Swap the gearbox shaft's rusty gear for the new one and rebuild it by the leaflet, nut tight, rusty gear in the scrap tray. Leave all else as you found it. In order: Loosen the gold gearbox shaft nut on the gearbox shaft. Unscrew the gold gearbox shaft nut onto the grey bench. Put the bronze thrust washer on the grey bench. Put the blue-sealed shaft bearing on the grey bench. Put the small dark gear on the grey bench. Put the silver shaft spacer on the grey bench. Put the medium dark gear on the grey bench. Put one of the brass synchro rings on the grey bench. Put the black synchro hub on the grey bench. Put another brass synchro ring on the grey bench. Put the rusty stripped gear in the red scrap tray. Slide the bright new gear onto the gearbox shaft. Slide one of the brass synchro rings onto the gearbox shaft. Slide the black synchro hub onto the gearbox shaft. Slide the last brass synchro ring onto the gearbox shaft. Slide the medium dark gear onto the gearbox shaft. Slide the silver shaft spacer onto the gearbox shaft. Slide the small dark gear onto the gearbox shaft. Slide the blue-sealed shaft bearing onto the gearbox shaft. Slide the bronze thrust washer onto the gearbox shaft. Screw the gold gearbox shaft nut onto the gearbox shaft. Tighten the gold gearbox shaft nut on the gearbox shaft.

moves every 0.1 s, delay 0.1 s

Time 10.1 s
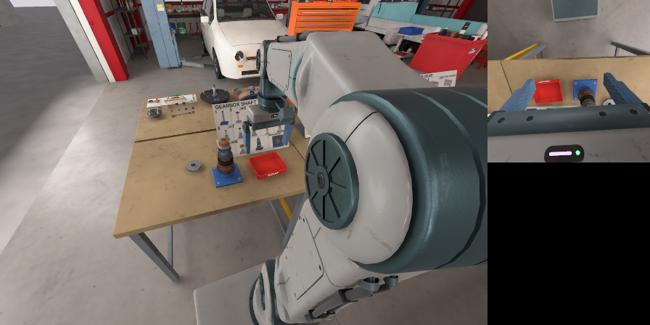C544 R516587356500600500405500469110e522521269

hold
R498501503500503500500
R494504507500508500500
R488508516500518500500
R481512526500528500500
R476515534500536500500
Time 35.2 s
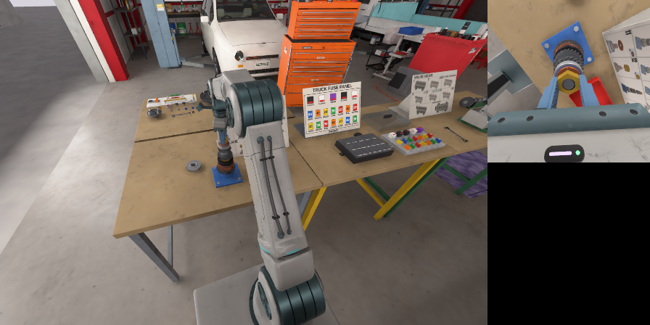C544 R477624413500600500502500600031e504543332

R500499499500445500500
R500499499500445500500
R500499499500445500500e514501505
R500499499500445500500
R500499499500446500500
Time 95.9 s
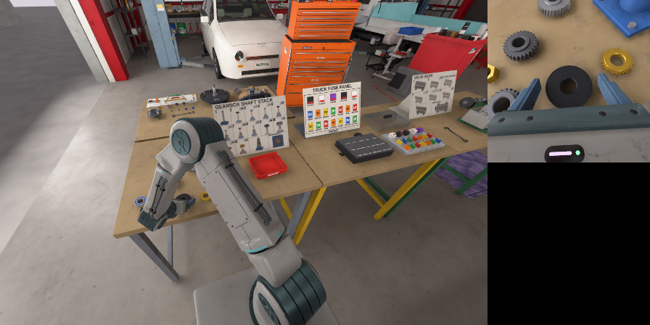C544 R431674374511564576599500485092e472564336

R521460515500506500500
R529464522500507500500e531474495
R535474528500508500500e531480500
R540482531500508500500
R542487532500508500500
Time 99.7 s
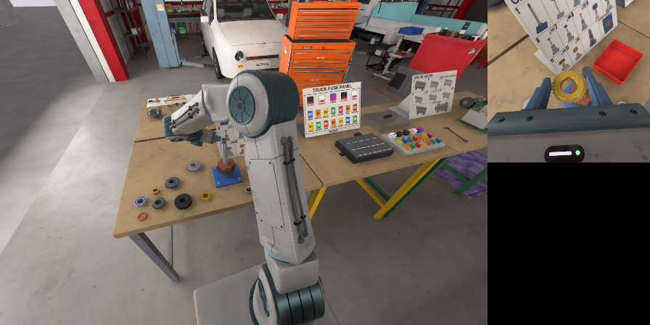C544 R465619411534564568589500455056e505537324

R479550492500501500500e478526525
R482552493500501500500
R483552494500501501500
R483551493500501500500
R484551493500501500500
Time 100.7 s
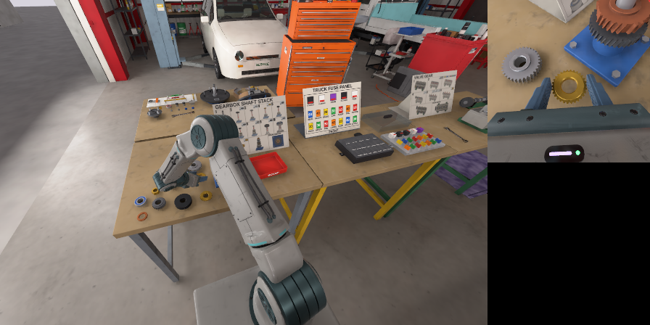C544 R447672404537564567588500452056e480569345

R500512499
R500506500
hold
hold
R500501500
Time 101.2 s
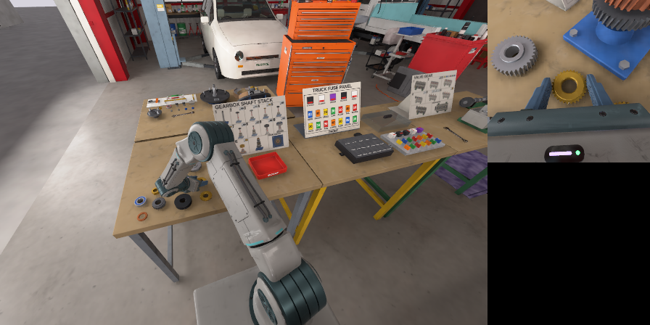C544 R446678404537564568588500452056e477573346

R500500500499501500517
hold
R500500500500500500500
hold
R500499500
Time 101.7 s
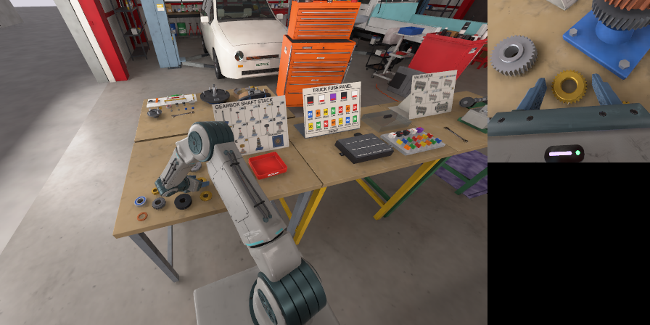C544 R446678404537564567588500452073e477573346

R500494500
R502488500
R508478501
R515469501500499500500
R526466502
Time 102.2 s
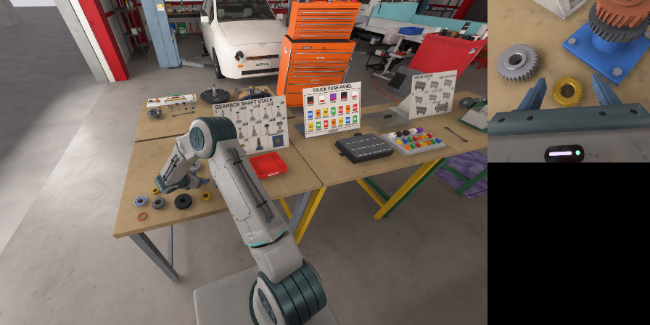C544 R448671404537564567588500452073e479569345

R535468503500498500500e532467491
R540472504500498500500
R542475505500498500524
R539483509500498500500
R535491514
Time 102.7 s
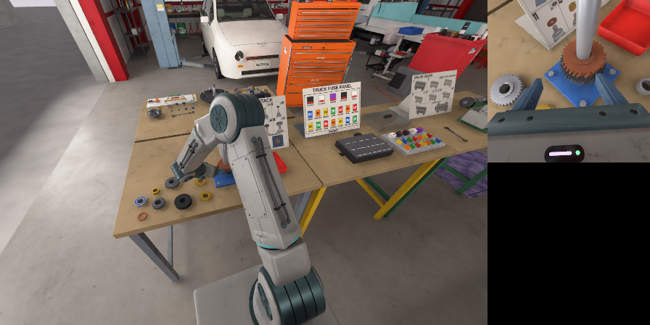C544 R468656406534564569589500455097e495552339

R526502518
R516508519
R509510516
R505507511
R503503505
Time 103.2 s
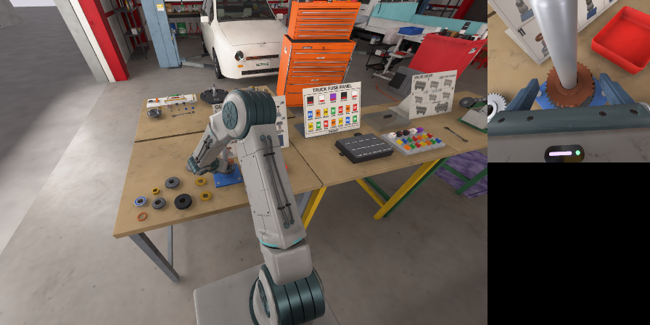C544 R478658414534564569590500456097e501551340

hold
hold
R500500500500499500473
hold
R500500500500500500500
hold
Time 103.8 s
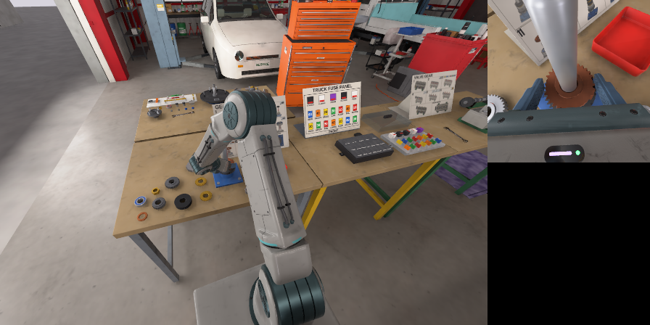C544 R478658415533564569590500457081e501552341

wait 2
R500493500
R500485500
R500470500e509484487
R500457499e512479481
R500449499
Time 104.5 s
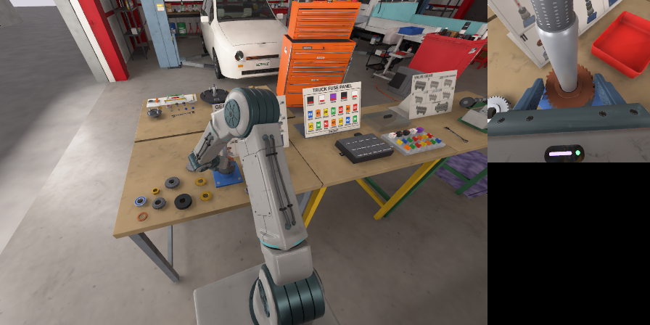C544 R478653415533564569590500456081e503548338

R500447500
R500446500
R500447500
R500448500
R502452501
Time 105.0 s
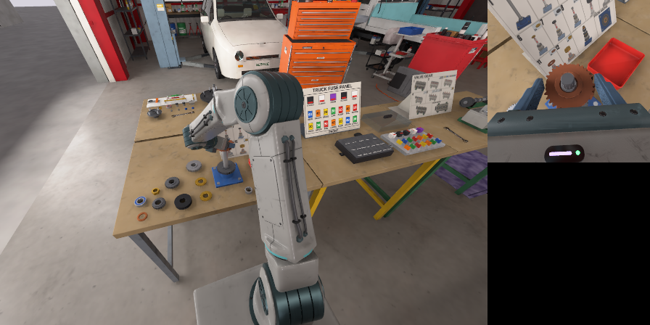C544 R478626415533565569590500456081e509536324

R509465503
R518481506
R530500510501499500500
R537515512500498500500
R542522513500498500500
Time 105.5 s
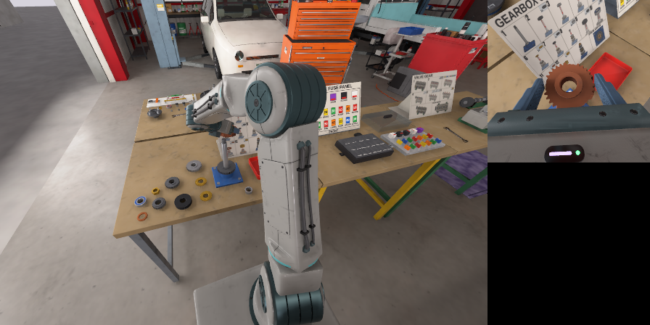C544 R486612418533564569590500457081e514531316

R543523513e515504509
R544523512500499499500
R544524512500498500500
R542525513501498500500
R540529512500498500500
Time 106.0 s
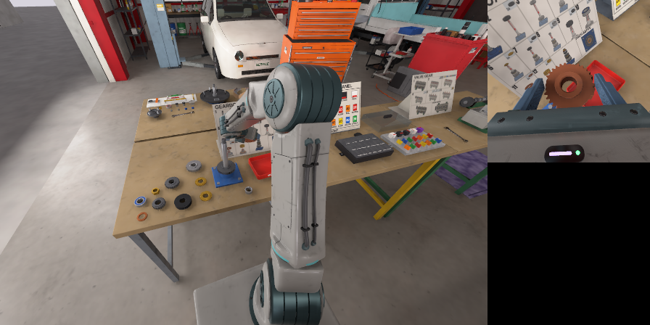C544 R509624425531565570592500460081e521533321

R536534510
R531539508500499500500
R524543507501498500500e518522528
R518546505
R513545503500499500500
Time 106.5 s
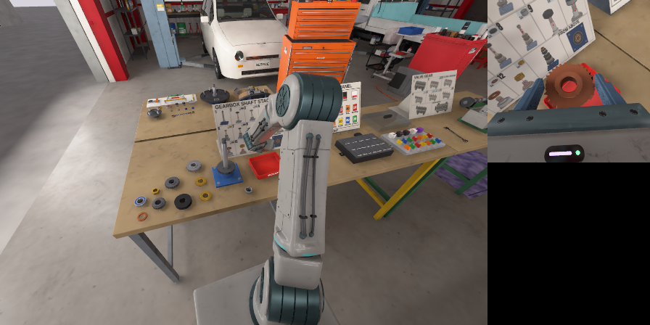C544 R527644430528564571593500463081e529541333

R508541502500499500500
R504530501
R501518500
R500507499
hold
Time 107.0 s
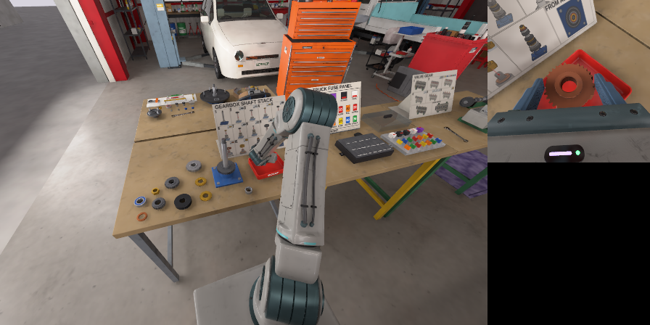C544 R531663432527565571593500464081e535553344

hold
hold
hold
R500505499
R501513498
R501521498
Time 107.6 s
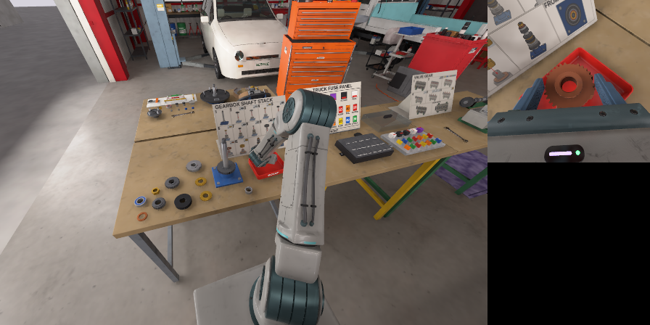C544 R531665432527565571593500464081e535554345

R500523498
R499519499
R500512499
R500505499
hold
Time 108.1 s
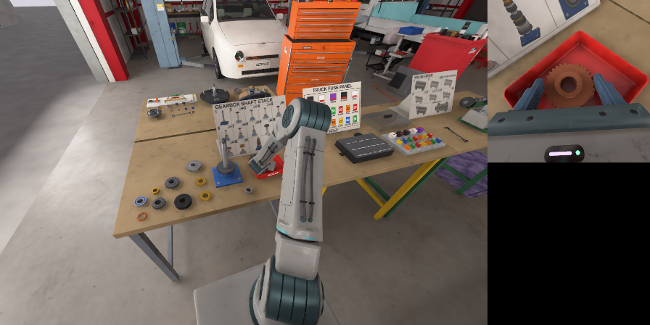C544 R531675431527565571593500464081e537562351

hold
R500502499500500500510
R500502499500500500508
hold
hold
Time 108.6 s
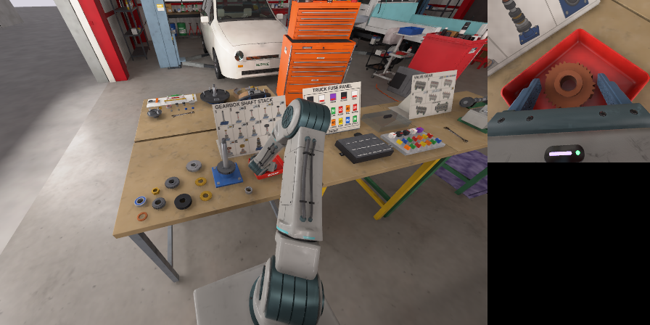C544 R531676431527564571593500464089e537562351

R500496500
R500489501
R500477500
R500464500
R500453500e495468473
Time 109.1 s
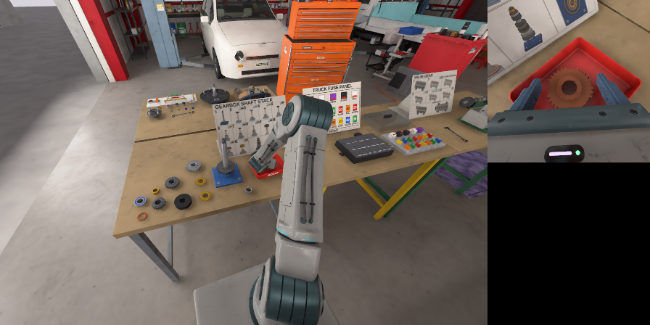C544 R531669431527564572593500464089e536558348

R500448500
R501446500
R500445500
R499445500
R500446500
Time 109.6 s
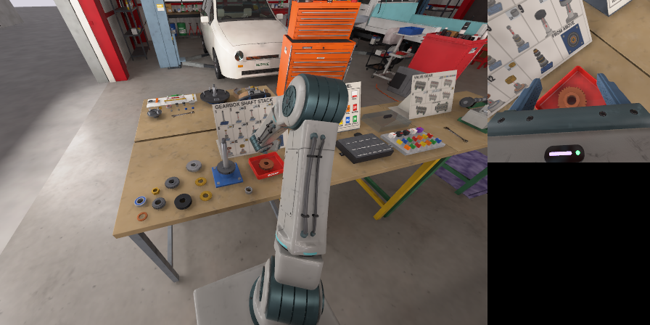C544 R531641431527564572593500464089e531541332

R500446501
R500445501
R495449500
R485455500
R471468500500499499500
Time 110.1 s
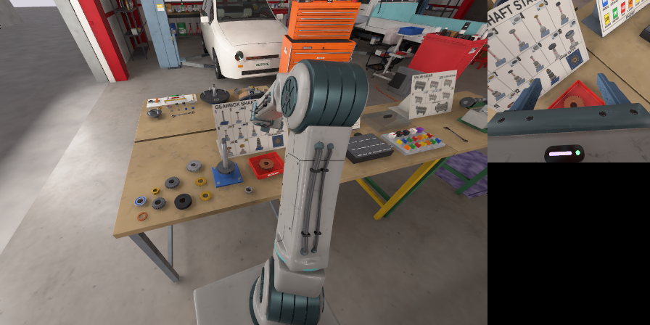C544 R529613431527564572593500464089e526531316

R457484499e493499498
R448495498500499500500
R445499499
R445500498500499500500
R445500498
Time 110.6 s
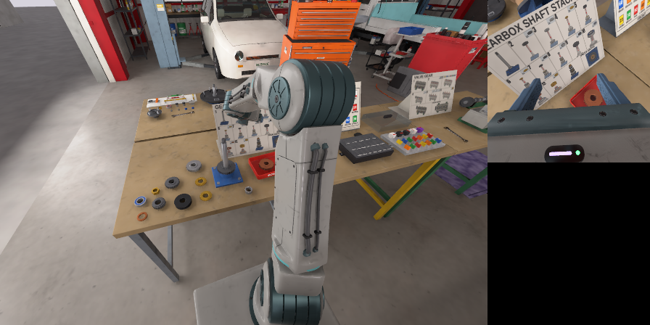C544 R505606431526564572594500466089e521530315

R445501498500499500500
R445500499
R445500499500499500508
R446500498500498500500
R446500498
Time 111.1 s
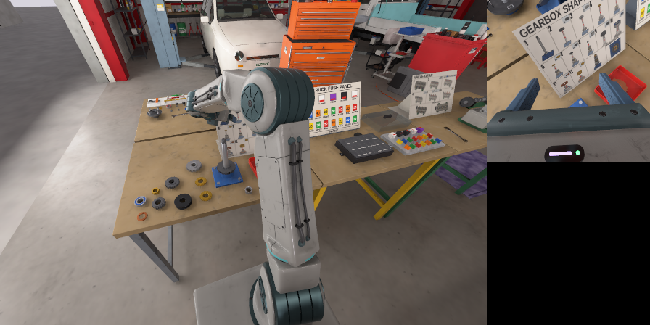C544 R475606430525564572595500467097e511535322

R446500498e477515517
R445500499500499500500e475518517
R446500499e472519515
R447503498501499500500e470521513
R451510498
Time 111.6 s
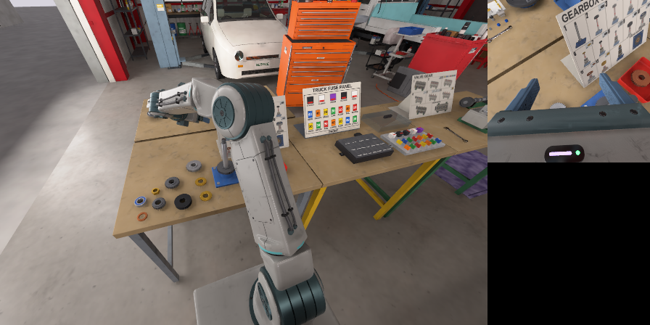C544 R446606429524565572595500469097e498544331

R462523499500499500500
R478538500
R492549500
R498554500
R499555499
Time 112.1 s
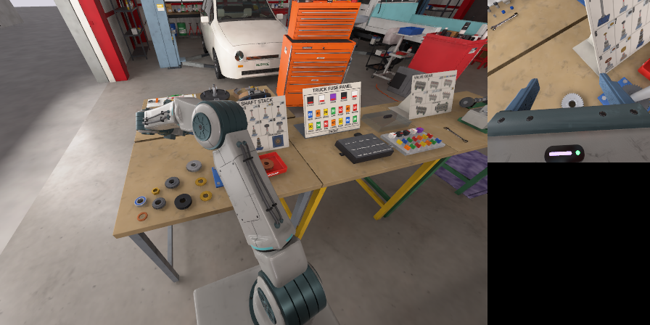C544 R432624429523564573595499470097e485555337

R500555499e492521513
R501554500
R501554500
R500553499
R500550499
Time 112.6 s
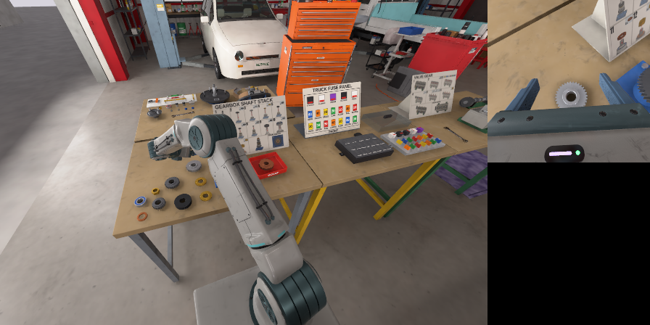C544 R432654429523564573595499470097e479567343

R500541500
R501528500
R500515499
R500505500
hold
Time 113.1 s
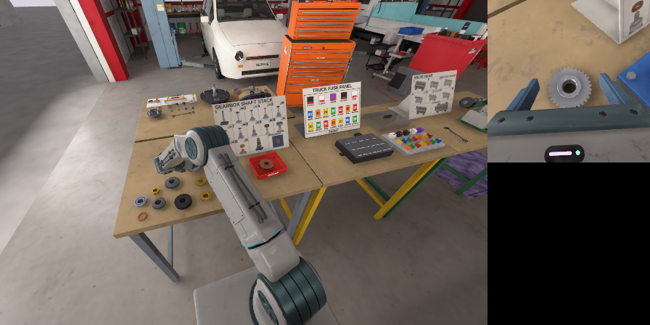C544 R432670429523564573595500470097e474577346

hold
hold
R501503502
R502507504
R501513504e501511506
R500516502
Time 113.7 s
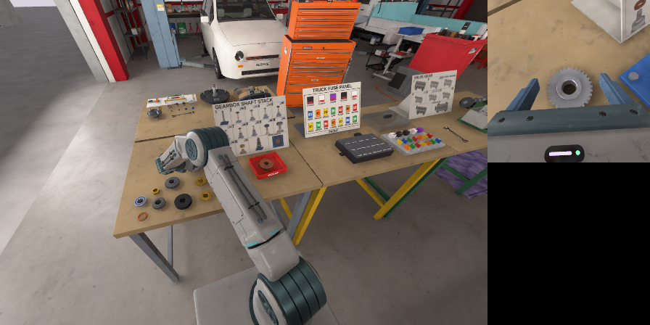C544 R433672430523564573595499470097e474578347

R500515500
R500510500
R500504500
hold
hold
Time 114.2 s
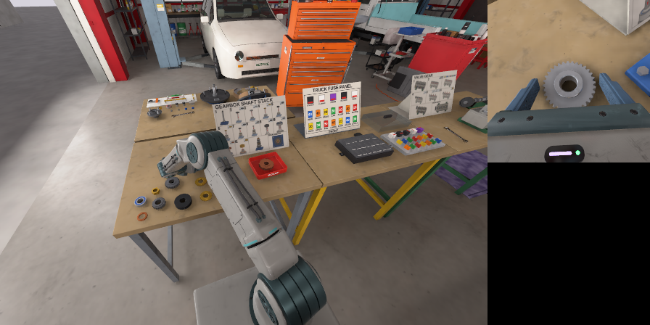C544 R432677430523564573595500470097e473583349

R500500500500500501473
hold
R501500500500500500500
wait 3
R500494500
R501485499
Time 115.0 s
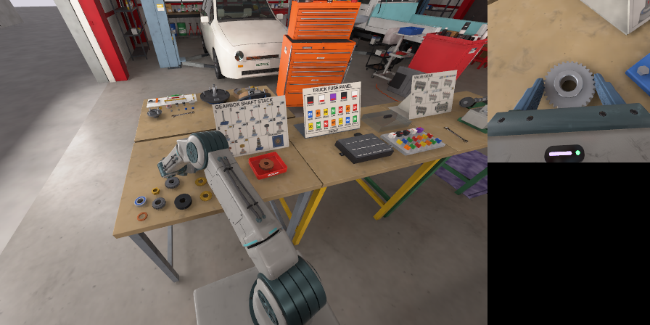C544 R432677430523564573595500470080e474583349

R503470499
R507458498500501500500
R512450496500502500500
R515448495501503500500
R516448494501503500500e520466488
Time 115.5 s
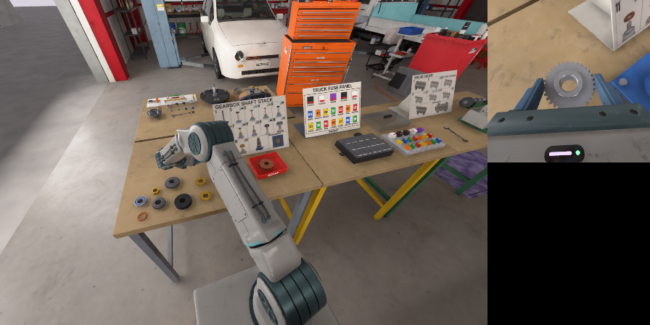C544 R435662429524565572595500469080e478571345

R516448494500503500500
R518448495500503500500
R519449494501503500500
R523452492501503499500
R528456491500503499500
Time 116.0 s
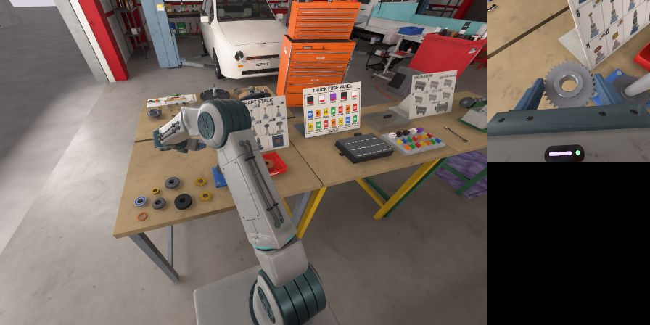C544 R445635426527565571593500464080e489554337

R535461490500503500500
R540467488500503500500
R544474486500503500500
R545479485501503500500
R541485486501503500500
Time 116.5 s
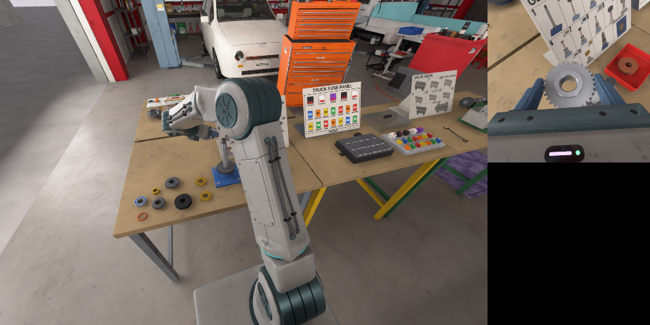C544 R463617420531565570591500459080e501538325

R534491489
R521501493
R509507496500501500500
R503506499
hold
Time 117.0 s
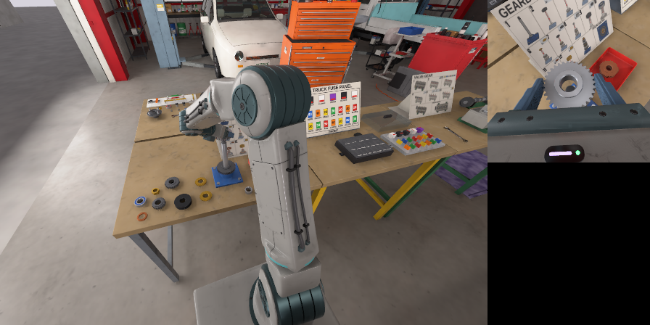C544 R478615415533564569590500456080e508532317

hold
R500498499
R500499499
R500504499
R500510499
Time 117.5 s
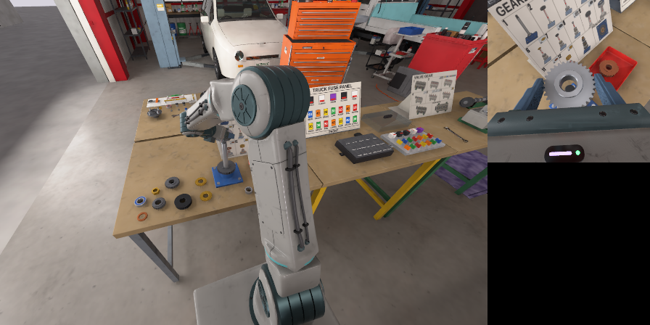C544 R479616415533564569590501456080e508533317

R499517499
R499522500e498508513
R499527499
R500530499
R500538499
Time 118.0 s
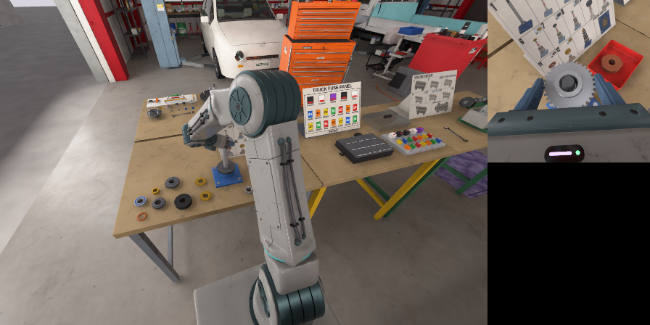C544 R478627415533564569590500456080e506536322

R500544499
R500546499
R500545499
R500539499
R500531499
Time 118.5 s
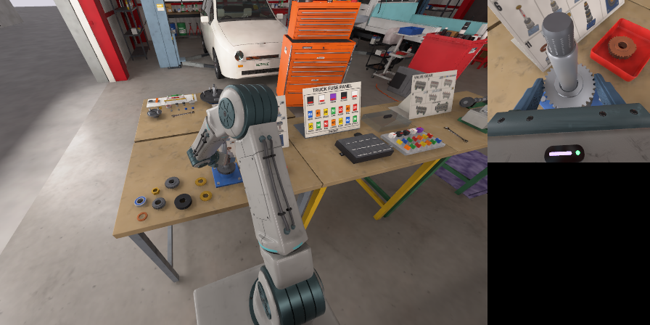C544 R478651415534564569590500456080e500545334

R500520498
R500511498
R500504499
hold
hold
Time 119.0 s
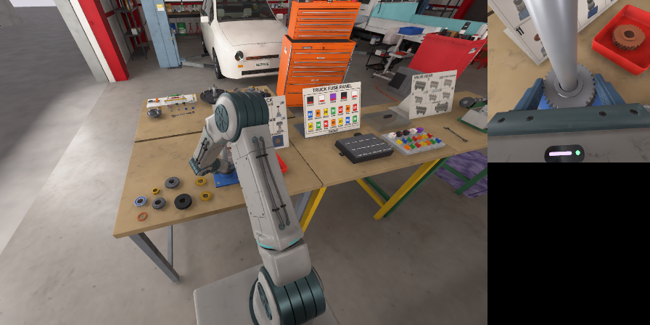C544 R478659415533564569590500456080e497551339

R500501499499500500517
hold
R500501500500500500500
hold
R499498497
R496496491
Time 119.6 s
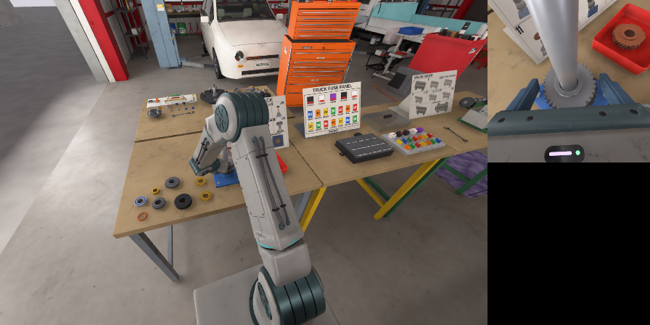C544 R478660415533564569590500456097e497551339

R491491480e499492491
R485486469e498487485
R479488466
R473498473500501500500
R466511486500502500476
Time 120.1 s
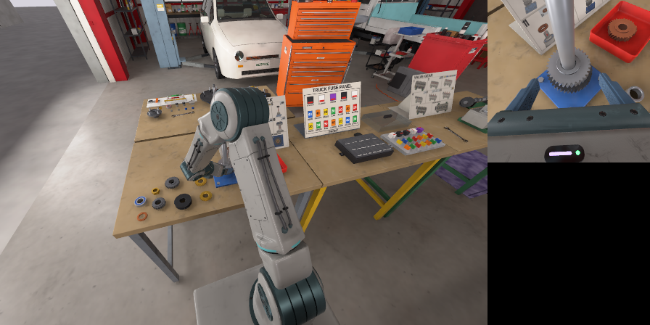C544 R472655404533564569590500456097e495547334

R459522500500503500500
R457525508500503499500
R458523510500502500500
R467519507500501500500
R482517503500501500500
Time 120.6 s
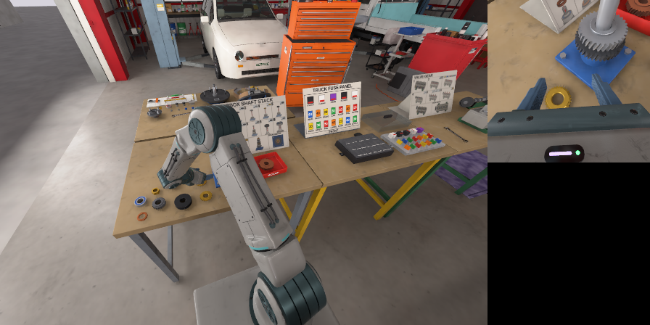C544 R451665403537564567588500452073e481560339

R494513501
hold
hold
hold
hold
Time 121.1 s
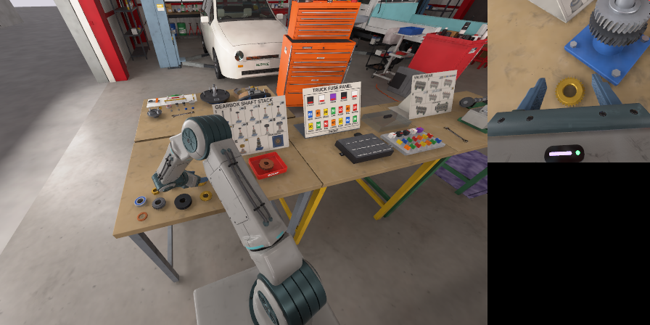C544 R446670404537564567587500452073e476566341

R500504501
R500509501
R500514500
R500517500e498512507
R500515500
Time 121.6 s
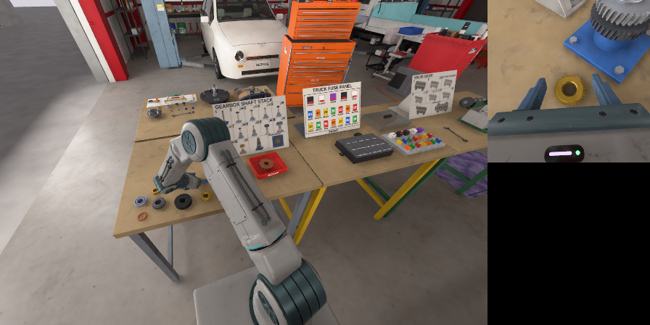C544 R446674404537564567587500452073e475568342

R501511500
hold
R500501500
R500500500500500500473
hold
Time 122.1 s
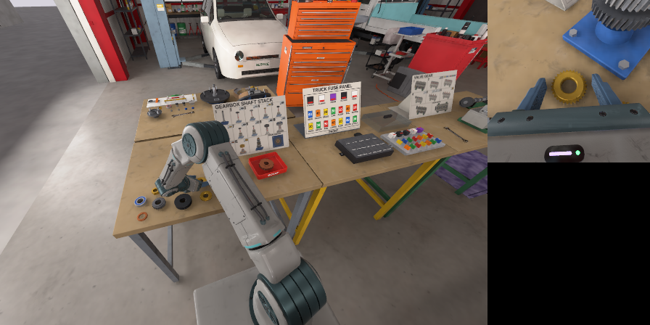C544 R446678404537564567587500452073e475572343

hold
hold
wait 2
R500493500
R501484500
R503470501
